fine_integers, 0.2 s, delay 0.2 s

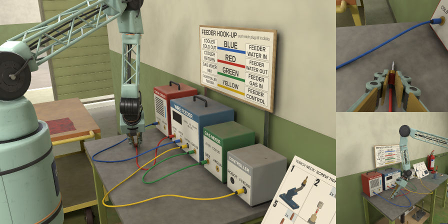R 580 512 29, 20 57 -80, 94 -33 0, 16. Camera 117 -1075 726, 37 88 -31, 92 -40 -5
57969,51238,2942,-21808,-15527,-7261,1609

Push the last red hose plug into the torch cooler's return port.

58026,51257,4739,-21853,-15488,-7272,0
